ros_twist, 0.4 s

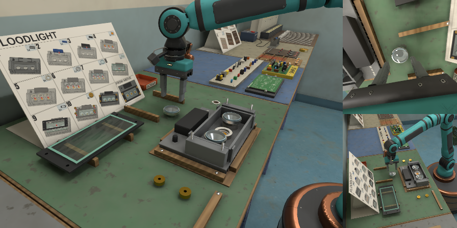R 622 429 77, 0 0 -100, 95 31 0, 57. Camera 86 911 388, 66 -59 -47, -65 -76 4

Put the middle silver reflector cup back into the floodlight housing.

twist: {linear: {x: 0.000, y: 0.001, z: -0.024}, angular: {x: 0.00, y: 0.01, z: 0.00}}
gripper: {position: 0.068}
